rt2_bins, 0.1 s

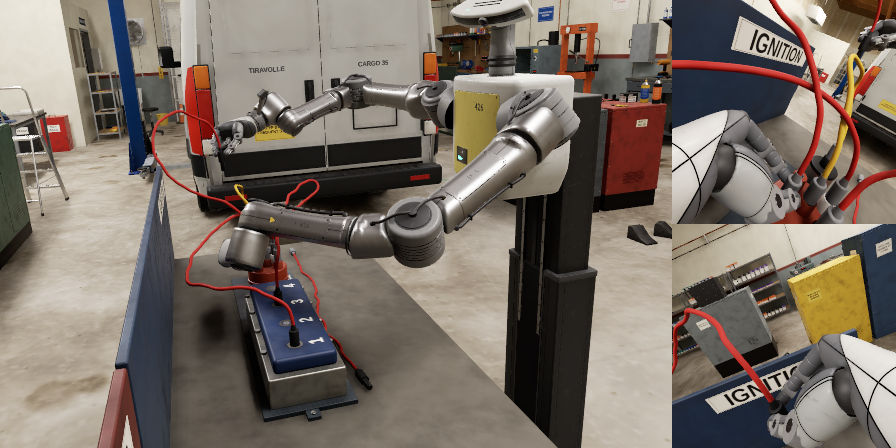R 717 -331 351, 35 76 -55, 91 -42 0, 3, tips 16 37 133, 17 65 136, 7 48 68, -11 47 60. L 682 -43 138, -55 -65 -52, -76 65 -2, 3, tips 16 -37 134, 18 -63 135, 7 -49 67, -12 -47 60. Base. Camera 809 1255 604, -24 -93 -29, -96 26 -5

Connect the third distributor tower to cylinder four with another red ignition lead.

0 128 128 128 128 128 128 255 128 128 128 128 128 128 128 128 128 128 128 128 128 128 129 128 128 128 255 128 128 128 128 128 128 128 128 128 128 128 128 128 128 128
